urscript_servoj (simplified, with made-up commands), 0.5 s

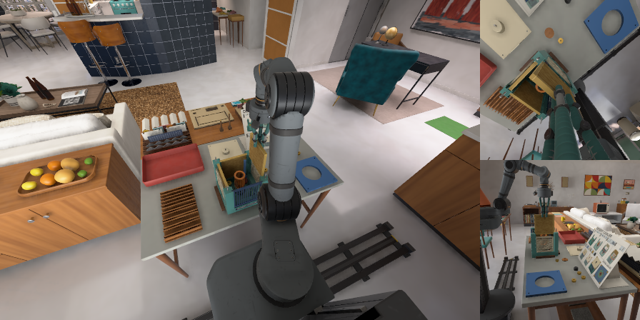R joints 22 -4 14 96 -24 84 -41, 520 -157 346, -1 1 -100, -1 -100 -1, 20. Torso joints 821. Base. Camera 13 139 874, 62 -25 -74, -37 -93 0
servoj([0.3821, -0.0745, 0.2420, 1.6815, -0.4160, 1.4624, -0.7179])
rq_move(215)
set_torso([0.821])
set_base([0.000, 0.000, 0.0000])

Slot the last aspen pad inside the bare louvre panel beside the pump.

servoj([0.3746, -0.0623, 0.2833, 1.8073, -0.3417, 1.2539, -0.6500])
rq_move(223)
